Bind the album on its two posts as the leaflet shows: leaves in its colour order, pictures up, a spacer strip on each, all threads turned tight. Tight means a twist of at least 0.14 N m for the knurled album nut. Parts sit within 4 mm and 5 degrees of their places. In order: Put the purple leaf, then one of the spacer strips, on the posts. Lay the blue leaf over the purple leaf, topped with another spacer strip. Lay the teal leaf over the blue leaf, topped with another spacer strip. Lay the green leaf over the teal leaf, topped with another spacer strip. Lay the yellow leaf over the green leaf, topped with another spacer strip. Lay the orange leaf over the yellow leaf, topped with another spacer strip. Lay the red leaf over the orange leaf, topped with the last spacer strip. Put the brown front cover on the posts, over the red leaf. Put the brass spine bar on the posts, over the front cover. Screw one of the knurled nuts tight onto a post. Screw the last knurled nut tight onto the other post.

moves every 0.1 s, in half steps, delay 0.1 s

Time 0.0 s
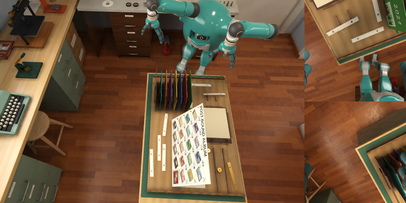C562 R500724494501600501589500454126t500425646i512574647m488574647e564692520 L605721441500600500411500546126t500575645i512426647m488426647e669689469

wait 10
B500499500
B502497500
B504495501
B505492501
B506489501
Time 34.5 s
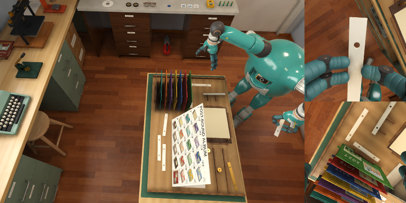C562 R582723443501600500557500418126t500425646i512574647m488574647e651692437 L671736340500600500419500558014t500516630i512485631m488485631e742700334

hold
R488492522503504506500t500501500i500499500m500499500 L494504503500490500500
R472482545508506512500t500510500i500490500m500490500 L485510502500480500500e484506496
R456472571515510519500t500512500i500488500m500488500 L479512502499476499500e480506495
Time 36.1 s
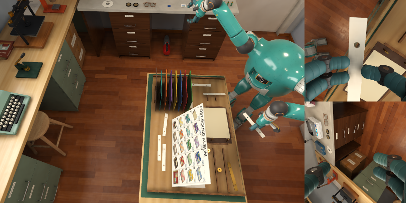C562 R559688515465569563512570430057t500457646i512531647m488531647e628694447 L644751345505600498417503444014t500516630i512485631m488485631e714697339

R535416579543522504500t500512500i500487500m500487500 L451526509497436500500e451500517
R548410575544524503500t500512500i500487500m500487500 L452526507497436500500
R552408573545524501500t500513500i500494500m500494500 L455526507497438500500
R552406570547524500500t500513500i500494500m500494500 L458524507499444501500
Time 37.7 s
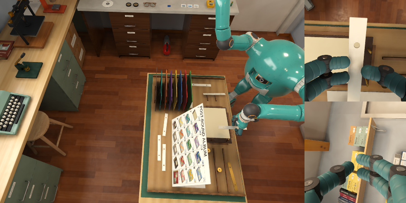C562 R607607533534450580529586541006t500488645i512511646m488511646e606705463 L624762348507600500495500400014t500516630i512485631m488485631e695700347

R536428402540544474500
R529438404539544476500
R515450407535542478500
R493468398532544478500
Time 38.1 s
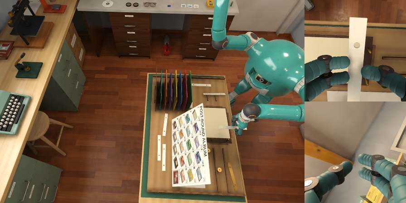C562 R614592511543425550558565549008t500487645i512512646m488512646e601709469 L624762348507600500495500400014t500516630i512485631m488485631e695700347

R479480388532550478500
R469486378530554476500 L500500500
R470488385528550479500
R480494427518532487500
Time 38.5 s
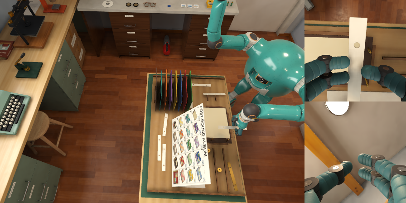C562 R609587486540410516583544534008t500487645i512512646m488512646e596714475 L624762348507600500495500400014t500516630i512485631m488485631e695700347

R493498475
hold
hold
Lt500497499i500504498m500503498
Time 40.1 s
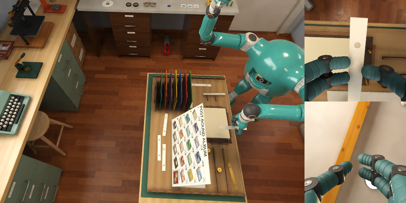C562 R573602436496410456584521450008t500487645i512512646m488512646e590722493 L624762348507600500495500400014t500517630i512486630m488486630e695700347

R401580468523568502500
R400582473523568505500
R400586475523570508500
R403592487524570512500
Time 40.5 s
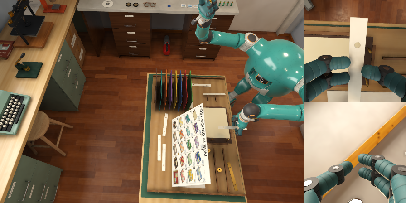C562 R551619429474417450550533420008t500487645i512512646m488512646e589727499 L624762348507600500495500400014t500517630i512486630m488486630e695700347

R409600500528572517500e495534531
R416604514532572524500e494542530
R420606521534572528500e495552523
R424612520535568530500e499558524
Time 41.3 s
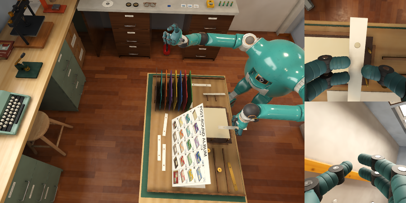C562 R518666434456427447450569448008t500487645i512512646m488512646e589743516 L624762348507600500495500400014t500516630i512486631m488485631e695700347

R467630524554540536500
R477628531552532538500
R491628539549522538500
R502626545549516538500
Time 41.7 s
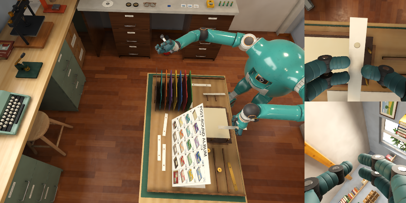C562 R512694440459439433422562491008t500487645i512512646m488512646e592744529 L624762348507600500495500400014t500516630i512486631m488485631e695700347

R506626546549512538500
R512624549548508536500
R519622550546504532500
R532616557542498528500
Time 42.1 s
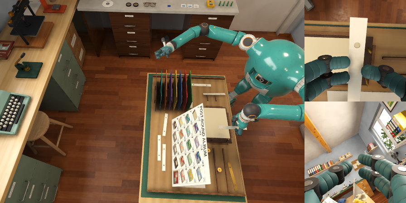C562 R514722449467456417409537517008t500487645i512512646m488512646e597743540 L624762348507600500495500400014t500516630i512486631m488485631e695700347

R545608563538488524500
R553602566536482520500
R556600566535480519500
R555598565533482517500
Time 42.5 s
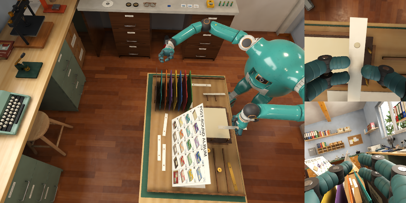C562 R524746463480476405403516516008t500487645i512512646m488512646e603740549 L624762348507600500495500400014t500516630i512486631m488485631e695700347

R550592560532482516500
R544578549527484515500
R533558538520488511500
R519536523513492507500
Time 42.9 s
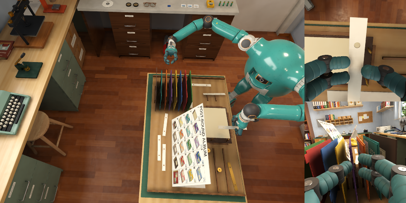C562 R535765474493496400400502507008t500487645i512512646m488512646e605738553 L624762348507600500495500400014t500516630i512486631m488485631e695700347

R509516508
hold
hold
R500498500
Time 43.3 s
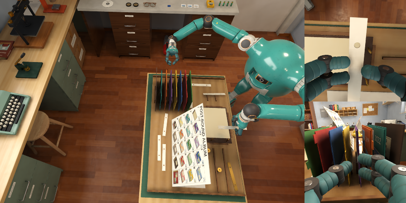C562 R537769476496500400400500504008t500487645i512512646m488512646e606739553 L624762348507600500495500400014t500516630i512486631m488485631e695700347

R498506487
R494520465
R489532444501500499500
R486540430
R488536434
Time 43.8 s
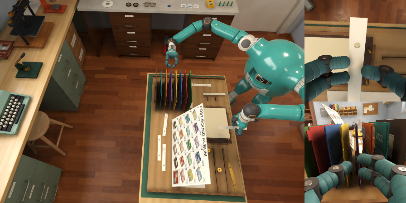C562 R535773468496500400400500504008t500487645i512512646m488512646e602745548 L624762348507600500495500400014t500516630i512486631m488485631e695700347

R492524449
R497510465
R499504472e490500485
R498502473e492492485
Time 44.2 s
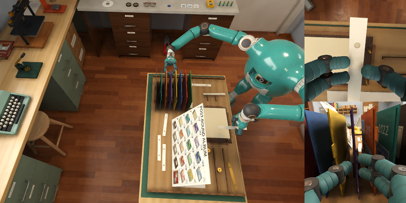C562 R534778457496500400400500504008t500487645i512512646m488512646e599749544 L624762348507600500495500400014t500516630i512486631m488485631e695700347

R498500473
R499502475
R499502475
R499500480
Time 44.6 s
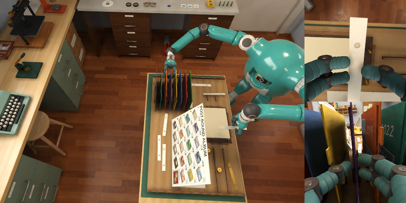C562 R534778452496500400400500504008t500487645i512512646m488512646e598749541 L624762348507600500495500400014t500516630i512486631m488485631e695700347

Re497494494
hold
Ri500500501m500501501
Rt500504501i500496501m500497501
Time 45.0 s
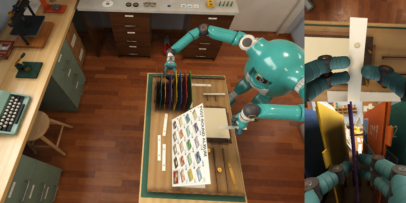C562 R534778450495500400400500505007t500487645i512512646m488511646e597748540 L624762348507600500495500400014t500516630i512486631m488485631e695700347

Rt500504500
Rt500505500i500494500m500495500
Rt500501500i500494500m500494500
Rt500510496i500492497m500493497
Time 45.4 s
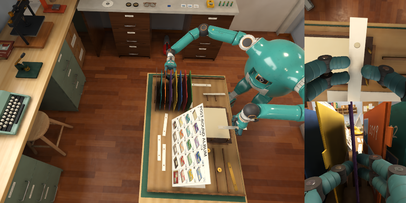C562 R534778450496500400400500504002t500490646i512509647m488509647e597748540 L624762348507600500495500400014t500516630i512486631m488485631e695700347

Rt500519490i500486493m500486493
Rt500527484i500481489m500481489
Rt500526484
Rt500526485i500480490m500480490
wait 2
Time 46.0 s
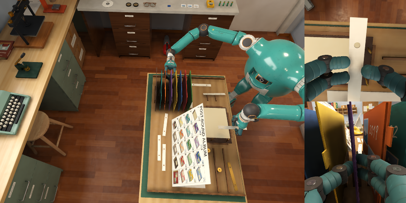C562 R534778450495500400400500505000t500492645i512507647m488508646e597748540 L624762348507600500495500400014t500516630i512486631m488485631e695700347

R501490517
R501476531
R501452528
R501430514
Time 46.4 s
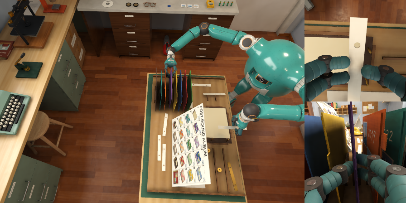C562 R534773455495501400400500505000t500492645i512507647m488508646e599744543 L624762348507600500495500400014t500516630i512486631m488485631e695700347

R500408503
R500392500499500499500
R499384501
R500384503
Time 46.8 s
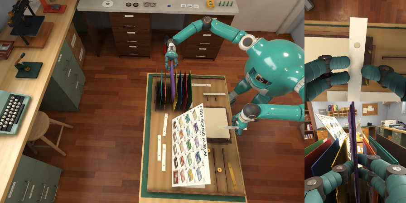C562 R534751455495500400400501505000t500492645i512508647m488508646e602734547 L624762348507600500495500400014t500516630i512486631m488485631e695700347

R500390500i500479488
R503400500499500499500
R518426498497500492500
R537456493498500482500
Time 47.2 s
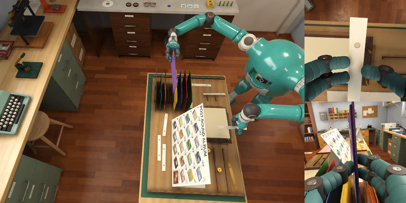C562 R535731455495500400400503505000t500492645i512507647m488508646e604727549 L624762348507600500495500400014t500516630i512486631m488485631e695700347

R563486488496500469500
R587508483496502458500
R603520481497500451500
R610522479497500448500
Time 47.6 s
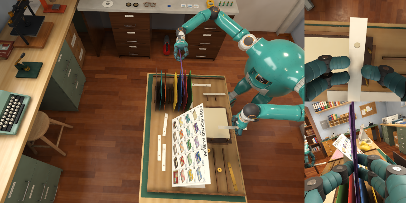C562 R553731452495500400405531505000t500492645i512507647m488508646e613720557 L624762348507600500495500400014t500516630i512486631m488485631e695700347

R611524478497500445500e548470531
R611522478497500445500e543478527
R611520478495498446500e539480523
R611524478495498446500e532486519
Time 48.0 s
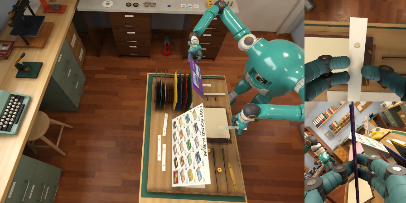C562 R577735447494500400426567504000t500492645i512507647m488508646e623714563 L624762348507600500495500400014t500516630i512486631m488485631e695700347

R607536473497498445500
R601544468497498445500
R588562461497500448500
R571572459497500451500
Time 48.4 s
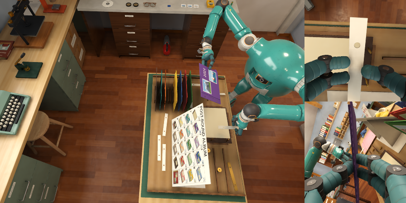C562 R598745440495500400458591502000t500492645i512507647m488507646e624715564 L624762348507600500495500400014t500516630i512486631m488485631e695700347

R544556470499500466500
R521530484499500483500
R511516491500498492500
R508516491500498492500
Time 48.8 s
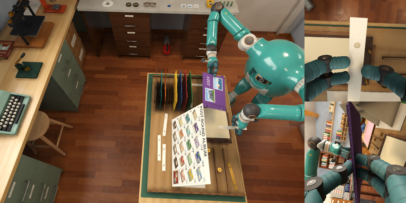C562 R605754436495500400474597502000t500492645i512507646m488507646e617719560 L624762348507600500495500400014t500516630i512486631m488485631e695700347

R507516490500500492500e484504485
R510516490498500493500e484502485
R512518490500500492500
R512518490498500490500
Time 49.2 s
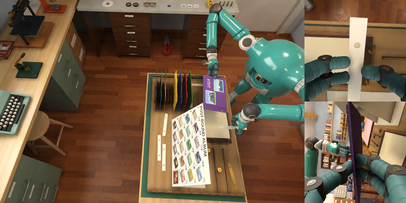C562 R607757434495501400480598501000t500492645i512507646m488507646e614720558 L624762348507600500495500400014t500516630i512486631m488485631e695700347

R511516491498500490500
R511514491500500492500
R511516491500500492500e490532499
R513528474498500487500e477576498
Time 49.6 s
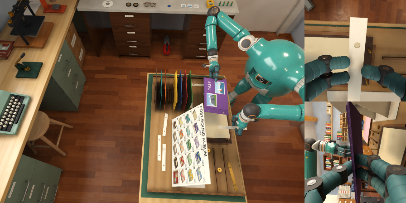C562 R609760432496500400487599501000t500492645i512507646m488507646e611725557 L624762348507600500495500400014t500516630i512486631m488485631e695700347

R521546448499502477500e461634483 Le500500500
R520542420498502479500e449640452
R512528399498500487500e442608413
R503516388e441570390
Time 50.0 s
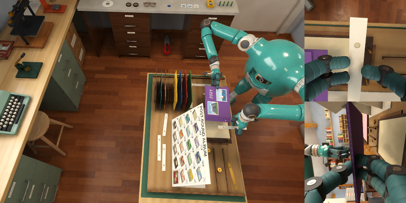C562 R612768416494499400500600499000t500492645i512507646m488507646e601751547 L624762348507600500495500400014t500516630i512486631m488485631e695700347

R499510387
R498506402501498501500
R496504425 Lt500496497i500502499
R496502455
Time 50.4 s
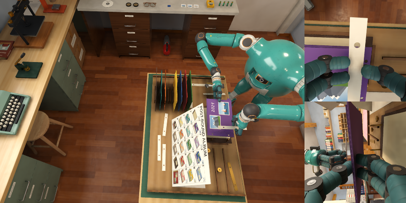C562 R612770395496500400500600500000t500492646i512507646m488507646e593759525 L624762348507600500495500400014t500516630i512485631m488485631e695700347

R498500482
hold
R499500501
hold
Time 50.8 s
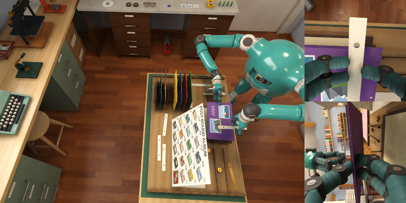C562 R612770393496500400500600500000t500492646i512507646m488507646e592759523 L624762348507600500495500400014t500516630i512485631m488485631e695700347

hold
R502506507500498497500
R505512513498494496500
R505516513i500481490
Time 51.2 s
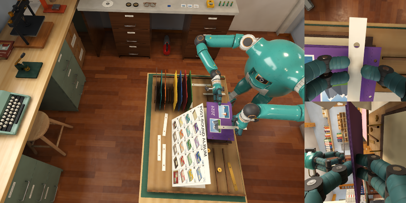C562 R612771394498500400502600500000t500492646i512507646m488507646e593761524 L624762348507600500495500400014t500516630i512485631m488485631e695700347

R502518507
R501512501500500500500
hold
hold
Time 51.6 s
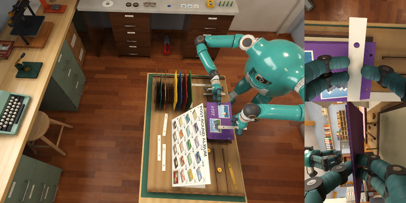C562 R612774395498500400502600500000t500492646i512507646m488507646e594763525 L624762348507600500495500400014t500516630i512485631m488485631e695700347

hold
R501506499
R503512497
R504514498
R503512500
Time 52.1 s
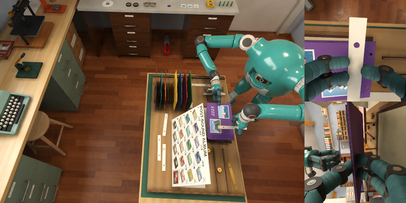C562 R613775395498500400502600500000t500492646i512507646m488507646e594765525 L624762348507600500495500400014t500516630i512485631m488485631e695700347

R500512500501500499500
R500514497506500500500
R500518494511500500500
R498518493514500499500
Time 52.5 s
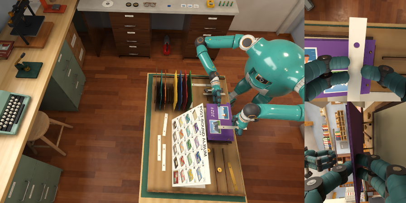C562 R613778394498503400502600503000t500492646i512507646m488507646e593763524 L624762348507600500495500400014t500516630i512485631m488485631e695700347

R498510496511500500500
R501504496
hold
hold
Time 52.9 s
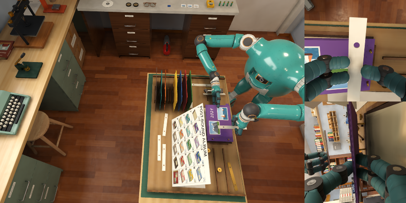C562 R612781394498510400503600509000t500492645i512507646m488507646e592760523 L624762348507600500495500400014t500516630i512485631m488485631e695700347

R501500496511500500500t500520489i500485493m500485493 Lt500497499i500503498m500503498
R501502496523500499500t500507497i500495498m500495498
R500504497528500499500t500499500i500501500m500501500
R500512497532500497500t500497500i500502500m500502500
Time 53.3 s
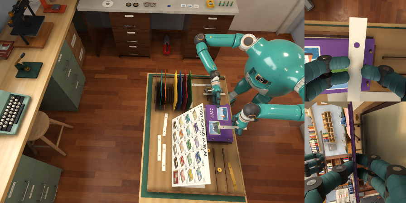C562 R613781394498520402503598520000t500492645i512508647m488508647e590749520 L624762348507600500495500400014t500516630i512485631m488485631e695700347

R500518500535500497500t500496500i500502500m500502500
R500522500538500497500t500496500i500503500m500503500
R500524503540500499500t500491500i500509500m500509500
R500524506540500499500t500493500m500509499
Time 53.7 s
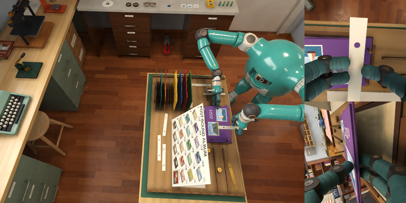C562 R613786394499544410505590544007t500487645i512511647m488512647e589730511 L624762348507600500495500400014t500516630i512486630m488486630e695700347

R499516513534500499500i500506499m500508499
R501504520525500499500i500502500
R501496525520500499500m500504500
R501492525514500499500m500501500
